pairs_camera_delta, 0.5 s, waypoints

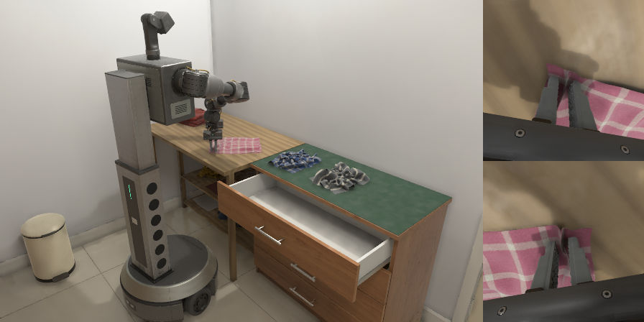R -167 -68 2274, 2 91 41, -100 3 -2, 14. L -171 -148 2453, 1 91 41, 100 -2 2, 14. Base. Camera 1670, -2 -91 -41

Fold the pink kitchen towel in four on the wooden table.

R: position x=+8 y=+3 z=+1 rotation rx=+0.0 ry=+0.5 rz=+0.2 grip=-7 | L: position x=+8 y=+3 z=+2 rotation rx=-0.4 ry=+0.2 rz=-0.4 grip=-7 | base forward=+0 left=+0 turn_left=+0.0
